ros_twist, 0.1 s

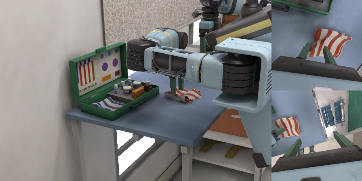R 374 -304 174, 0 -1 -100, -7 -100 1, 110. L 419 -87 45, 0 -1 -100, -10 -100 1, 46. Base. Camera -302 1310 668, 51 -78 -37, -84 -54 -4

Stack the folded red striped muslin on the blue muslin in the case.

right_twist: {linear: {x: 0.000, y: 0.000, z: 0.000}, angular: {x: 0.00, y: 0.00, z: 0.00}}
right_gripper: {position: 0.110}
left_twist: {linear: {x: 0.001, y: -0.007, z: -0.093}, angular: {x: -0.03, y: 0.01, z: -0.04}}
left_gripper: {position: 0.046}
cmd_vel: {linear: {x: 0.000, y: 0.000}, angular: {z: 0.00}}
